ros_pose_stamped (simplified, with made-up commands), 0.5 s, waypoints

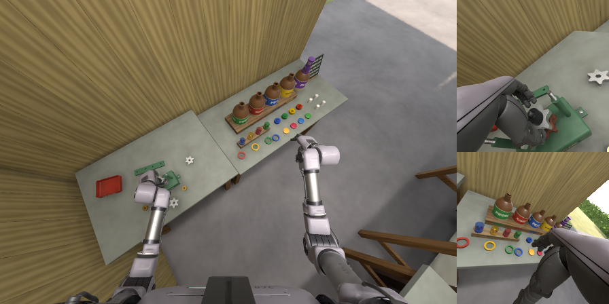R 514 -351 219, 0 0 -100, 100 0 0, 96, tips 15 -12 123, 26 105 124, 5 106 125, -16 106 122, -40 102 103. L 375 384 121, -1 0 -100, -82 -57 1, 53, tips 15 -13 125, 24 -81 126, 5 -81 126, -14 -80 122, -35 -81 109. Base. Camera 216 0 954, 36 0 -93, 0 -100 0
right_pose: {position: {x: 0.5138, y: -0.3512, z: 0.2191}, orientation: {x: 0.707, y: 0.707, z: 0.000, w: 0.001}}
right_gripper: {position: 0.0960}
right_thumb: {thumb_x: 0.0150, thumb_y: -0.0120, thumb_z: 0.1231}
right_index: {index_x: 0.0259, index_y: 0.1054, index_z: 0.1244}
right_middle: {middle_x: 0.0050, middle_y: 0.1063, middle_z: 0.1253}
right_ring: {ring_x: -0.0161, ring_y: 0.1062, ring_z: 0.1217}
right_little: {little_x: -0.0397, little_y: 0.1020, little_z: 0.1032}
left_pose: {position: {x: 0.3753, y: 0.3838, z: 0.1208}, orientation: {x: 0.886, y: -0.463, z: -0.002, w: 0.003}}
left_gripper: {position: 0.0529}
left_thumb: {thumb_x: 0.0148, thumb_y: -0.0130, thumb_z: 0.1245}
left_index: {index_x: 0.0235, index_y: -0.0807, index_z: 0.1256}
left_middle: {middle_x: 0.0050, middle_y: -0.0810, middle_z: 0.1257}
left_ring: {ring_x: -0.0138, ring_y: -0.0805, ring_z: 0.1220}
left_little: {little_x: -0.0351, little_y: -0.0807, little_z: 0.1095}
base: {forward: 0.0000, left: 0.0000, turn_left: 0.000}

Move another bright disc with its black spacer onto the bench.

right_pose: {position: {x: 0.5140, y: -0.3511, z: 0.2192}, orientation: {x: 0.707, y: 0.707, z: 0.000, w: 0.000}}
left_pose: {position: {x: 0.3746, y: 0.3838, z: 0.1115}, orientation: {x: 0.885, y: -0.465, z: 0.004, w: 0.000}}
left_gripper: {position: 0.0532}
left_thumb: {thumb_x: 0.0147, thumb_y: -0.0125, thumb_z: 0.1245}
left_index: {index_x: 0.0240, index_y: -0.0812, index_z: 0.1256}
left_ring: {ring_x: -0.0139, ring_y: -0.0806, ring_z: 0.1220}
left_little: {little_x: -0.0351, little_y: -0.0808, little_z: 0.1095}
base: {forward: -0.0002, left: 0.0002, turn_left: 0.000}
